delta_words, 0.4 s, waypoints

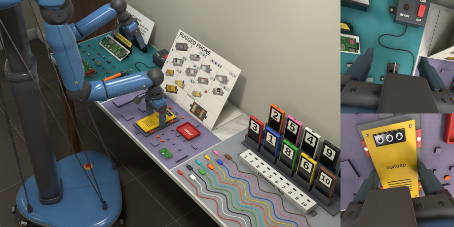R -63 1405 1633, 0 100 0, 61 0 -80, 81. L -167 1268 2048, 32 94 12, 60 -11 -79, 94. Base. Camera 2235, 0 65 76, 100 0 0

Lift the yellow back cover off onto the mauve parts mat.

R up 4 close 12 L right 0 B500500500
